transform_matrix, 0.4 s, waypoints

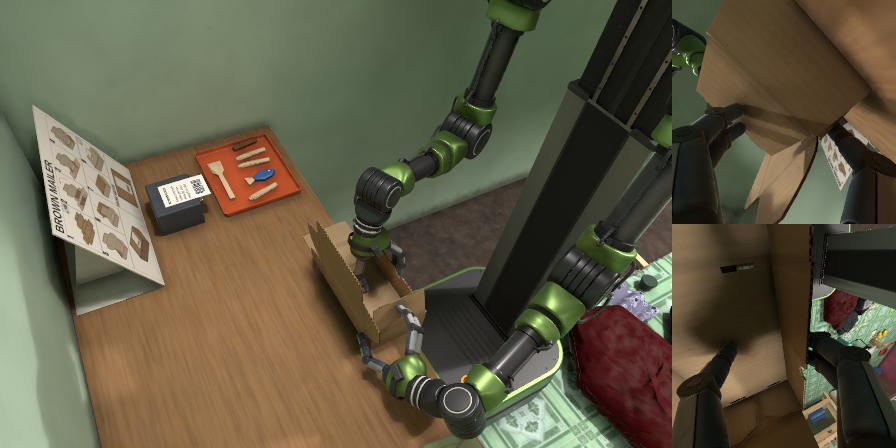R 447 -25 45, -36 26 -90, -93 0 37, 67, tips 0 -63 148, 12 20 147, -12 23 146. L 540 107 82, -17 -98 -3, 78 -12 -62, 89, tips 0 55 146, 12 -51 147, -12 -51 147. Base. Camera 915 513 1019, -34 -56 -76, -88 46 5
right matrix: -0.094 -0.930 -0.356 0.447 -0.965 -0.003 0.263 -0.025 -0.245 0.368 -0.897 0.045; gripper: 0.067; thumb: 0.000 -0.063 0.148; index: 0.012 0.020 0.147; middle: -0.012 0.023 0.146
left matrix: -0.605 0.778 -0.171 0.540 0.128 -0.117 -0.985 0.107 -0.786 -0.618 -0.029 0.082; gripper: 0.089; thumb: 0.000 0.055 0.146; index: 0.012 -0.051 0.147; middle: -0.012 -0.051 0.147
base: 0.000 0.000 0.000

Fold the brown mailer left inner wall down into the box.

right matrix: -0.110 -0.894 -0.435 0.437 -0.966 -0.007 0.258 -0.024 -0.234 0.449 -0.862 0.031; gripper: 0.053; thumb: 0.000 -0.048 0.151; index: 0.012 0.018 0.147; middle: -0.012 0.019 0.145
left matrix: -0.575 0.796 -0.191 0.537 0.238 -0.060 -0.969 0.101 -0.783 -0.602 -0.155 0.081; gripper: 0.082; thumb: 0.000 0.052 0.146; index: 0.012 -0.050 0.147
